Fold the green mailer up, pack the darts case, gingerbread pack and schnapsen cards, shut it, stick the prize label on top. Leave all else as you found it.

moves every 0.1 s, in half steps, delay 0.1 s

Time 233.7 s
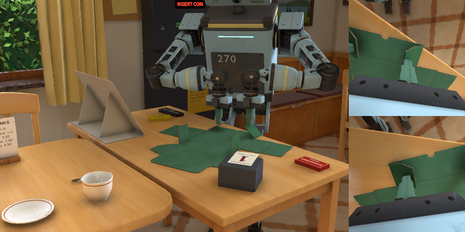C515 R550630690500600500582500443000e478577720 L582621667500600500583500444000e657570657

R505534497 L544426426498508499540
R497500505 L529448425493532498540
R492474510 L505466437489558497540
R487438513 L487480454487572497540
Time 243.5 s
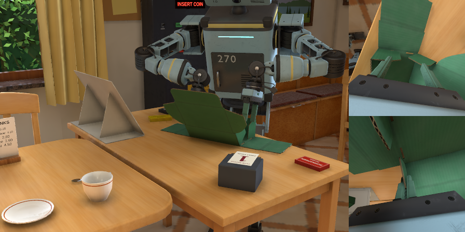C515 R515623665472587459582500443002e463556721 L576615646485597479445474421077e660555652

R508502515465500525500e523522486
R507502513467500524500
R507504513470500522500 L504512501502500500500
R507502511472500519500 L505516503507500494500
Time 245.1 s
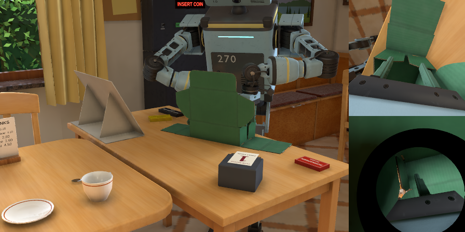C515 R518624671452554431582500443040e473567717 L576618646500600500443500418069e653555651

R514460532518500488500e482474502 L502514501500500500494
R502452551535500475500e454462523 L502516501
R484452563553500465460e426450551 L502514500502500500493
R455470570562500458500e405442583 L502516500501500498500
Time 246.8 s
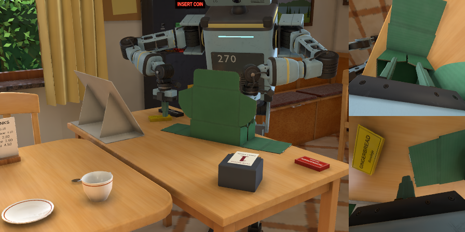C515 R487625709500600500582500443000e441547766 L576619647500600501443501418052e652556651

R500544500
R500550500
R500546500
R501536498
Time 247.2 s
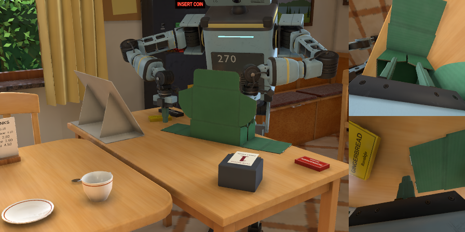C515 R487633710500600500582500443000e441550765 L576619647500600501443501418052e652556651

R505526497
R514514488e505506478
R522506482
R522504482
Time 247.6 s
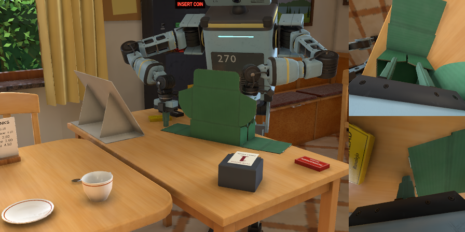C515 R489637709499600500582501443000e442553761 L576619647500600500443500418052e652556651

R514500488
R508486492
R510466491 L500514498
R512450489
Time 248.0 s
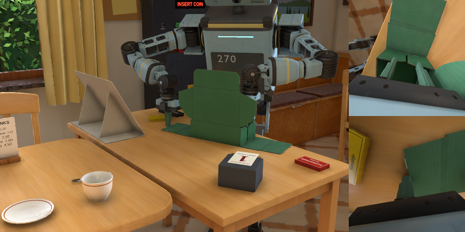C515 R490635707499600500582501443000e443553760 L576618646500600500443500418051e652556651

R519444485
R528442479
R534446477500500498500
R526464481
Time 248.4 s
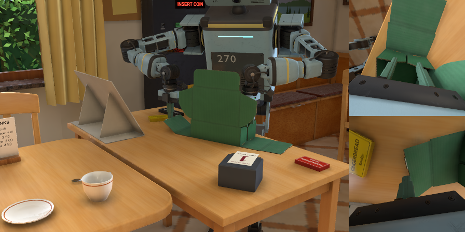C515 R494624705499600500582501443000e442550758 L576619646500600500443500418051e652556651

R510488491497500497500
R484516510491500488500
R461540524484500477500
R457558527481500472500e487488600
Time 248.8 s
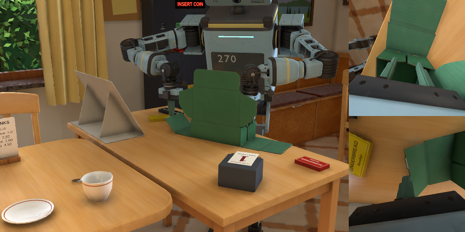C515 R492625706508600495582490443000e441548766 L576619646500600500443500418051e652556651

R466566521478500470500
R491550504479500472500
R514526490481500472500
R528502479481500472500
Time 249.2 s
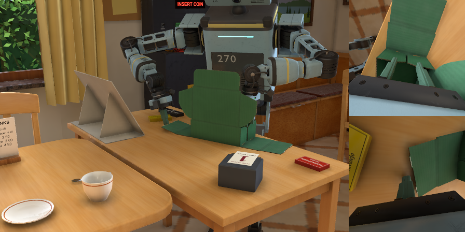C515 R490635708529593480577464447000e440548778 L576619646500600500443500418051e652556651

R531486476479500472500
R533464476481500474500
R537444473485500479500
R540436470491500488500
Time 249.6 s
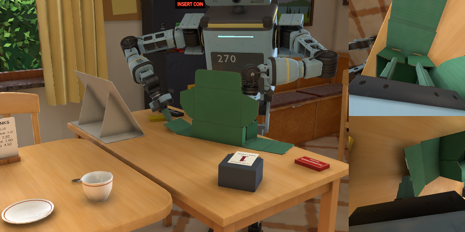C515 R496628703545583468568445452000e440547781 L576619646500600500443500418051e652556651

R542436471497500495510
R546436468
R549438465500498500529
R553450463e499500447
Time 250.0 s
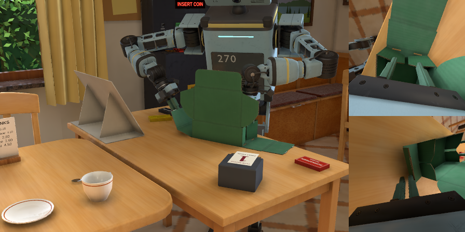C515 R504616698547582467567442453017e440546779 L576618646500600500443500418053e652556651

R555466462500500500536e502504440
R555486462e507514437
R555500462502500500516e511520434
R555514462
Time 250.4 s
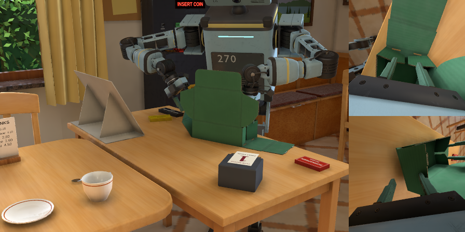C515 R515610690547582467567443453065e441547767 L576619646500600500443500418051e652556651

R553524463503500503500
R545536466506500509500
R537544473510500514485
R528528481515500521500
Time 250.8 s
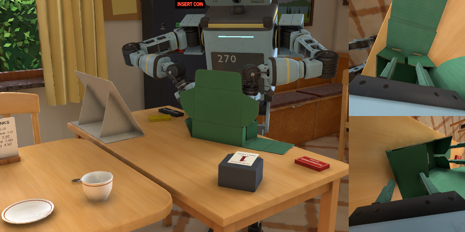C515 R526615683543585470570447451065e445553751 L576619646500600500443500418051e652556651

R520508487521500528475
R507504494524500533500
R496512501523500538496e539480423
R489532497515502544500
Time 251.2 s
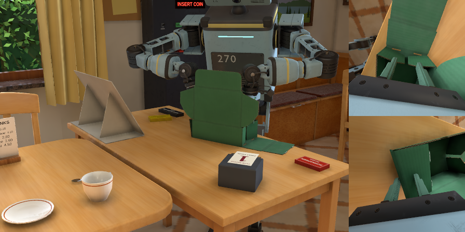C515 R529617680520597484579474445037e454553731 L576619646500600500443500418051e652556651

R483554490505504548500
R477574483495504547500
R499504494501500498500 L499504494
L499504494500500500500
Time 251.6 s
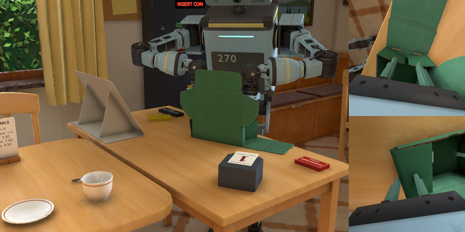C515 R529617680509599485582484444036e458551726 L576618646500600500443500418051e652556651

hold
hold
hold
hold
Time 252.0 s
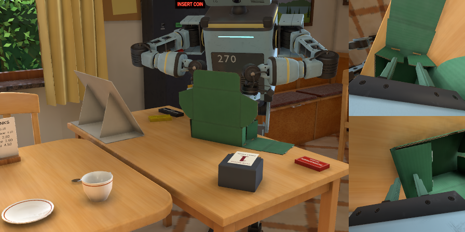C515 R529617679508599485582485444034e458551725 L575618645499600499443499418051e652556651

L504510499503500497500
L507514496
R499502494 L509516496
R500504490 L511518493501498498500
R501504485500500498500 L513520493
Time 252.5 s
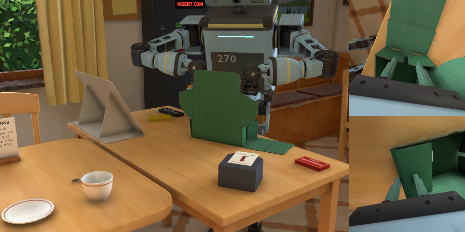C515 R529617680508599485582485444035e458551725 L576618645499600500443499418051e653555651

R501506485 L513522493
R499512488501502504500 L511522493
R498520492502502508500
R497524495502500508500
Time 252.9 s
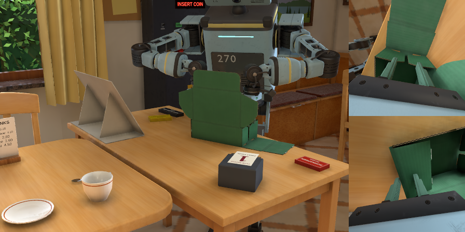C515 R529618677508599485582485444034e459552724 L577618644499600500443500418050e654555651

R497522495502500508500
hold
R497510497
hold
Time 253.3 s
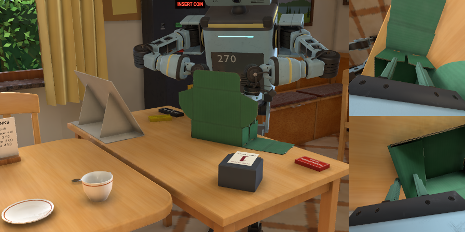C515 R529621677504599486582489444034e461553722 L577618644499600500443500418050e654555651

hold
R499506496500500502500
R497514495499500506500
R494526493499500513500
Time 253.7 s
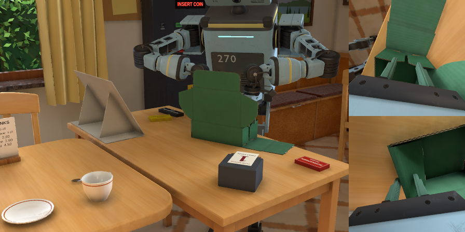C515 R529621677503599486582489444034e461553722 L577618644499600500443500418050e654555651

R489538488493502522500e525508477
R488544482487502530500
R485544479480502527500
R486538483478500522500
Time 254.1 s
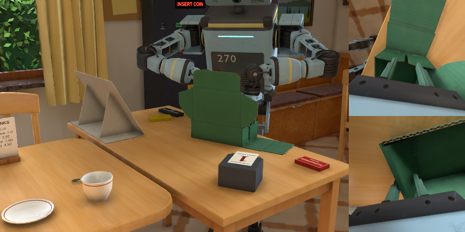C515 R527628675489597481583498444034e466555718 L577618644499600500443500418050e654555651

R486522491486500512500
R487508499495500503486
R486502501
R483504506500502502472
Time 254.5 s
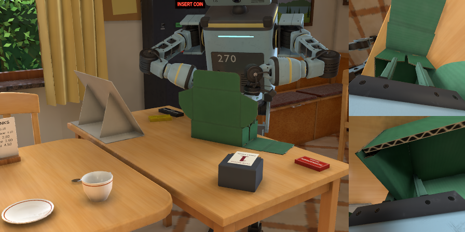C515 R525632673481593470583499444026e467558718 L577618644499600500443500418050e654555651

R487506505
R494508501503500503500
hold
hold
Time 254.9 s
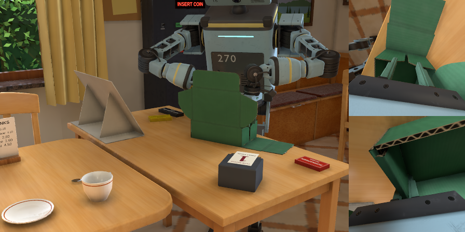C515 R523632674479593470583500444009e467558718 L577618644499600500443500418050e654555651

R498518499502500500497
R498526499
R498534499
R498538499502500500509
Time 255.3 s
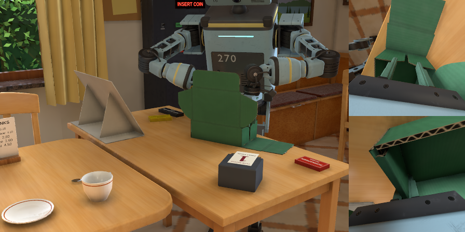C515 R523632674479593470583500444009e467558718 L577618644499600500443499418050e654555651

R498538499
R497526497
Re504506499
R495522497 L504516499
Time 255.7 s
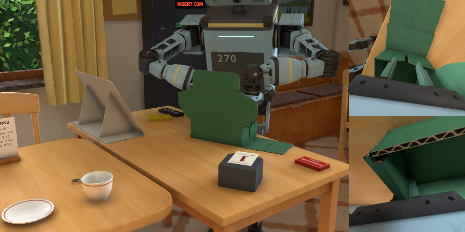C515 R523635674480594471583500444010e467559719 L577618644499600500443500418050e654555651

R495512497 L506494499501498498500
R495502497 L511470495501490498497
L523462484500464498500
R497506497 L537474475500438500497
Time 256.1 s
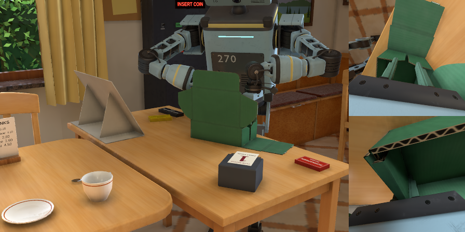C515 R523634674480594471583500444010e467559718 L580613642501600500454501411047e656553651

L544490469502426500500
L547496466502424500497e539494509
L547500466500424500500e539494509
L547502466500424500497e538498511
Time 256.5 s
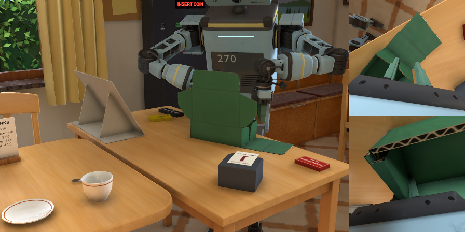C515 R523634674480594471583500444009e467558719 L589611636500600501501501400041e663553652

L548510468502424500500e536504514
L547516466500422500497e534504514
L551524463500422500500
L554530460500428500497
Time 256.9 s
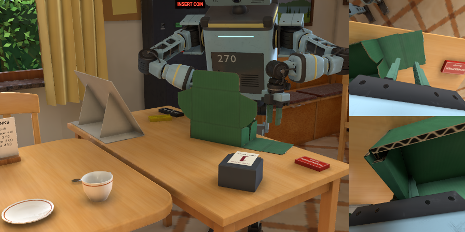C515 R523634674480594471583500444009e467559719 L601614628500600501562501422035e672553656

L563542456500444500500
L567552453500464500497
L558546459500484500500
L540534470500496500497
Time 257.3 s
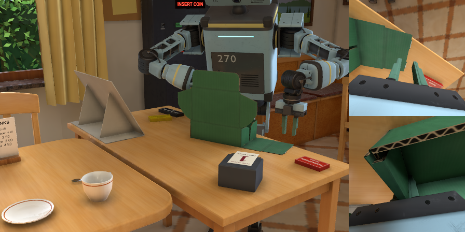C515 R523634674480594471583500444009e467559719 L614624619500600501582501443029e678556660

L521520485
L505508495500500500497
hold
L498500500500500500497
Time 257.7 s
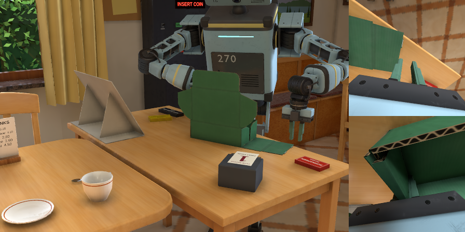C515 R523634674480594471583500444009e467559719 L617626617500600501583501444023e679556660

hold
L500500500500500500497
hold
L500512500500502500483
